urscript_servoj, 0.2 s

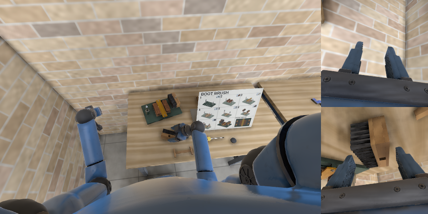R joints 11 -12 104 34 -82 -76, 413 -152 57, 27 52 -81, -89 45 0, 80. L joints 9 6 105 -3 -71 5, 602 311 181, 63 15 -76, -24 97 -1, 46. Torso joints 815. Base. Head -11 56. Camera 100 -14 879, 55 -11 -83, -19 -98 0
servoj([0.1907, -0.2129, 1.8111, 0.6019, -1.4304, -1.3259]) # right
rq_move(37) # right
servoj([0.1594, 0.1123, 1.8256, -0.0520, -1.2382, 0.0839]) # left
rq_move(131) # left
set_torso([0.815])
set_base([0.000, 0.000, 0.0000])
set_head([-0.1927, 0.9769])

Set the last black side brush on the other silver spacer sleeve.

servoj([0.1609, -0.2006, 1.7555, 0.6074, -1.3778, -1.3263]) # right
set_base([0.000, 0.000, 0.0002])
set_head([-0.1913, 0.9770])
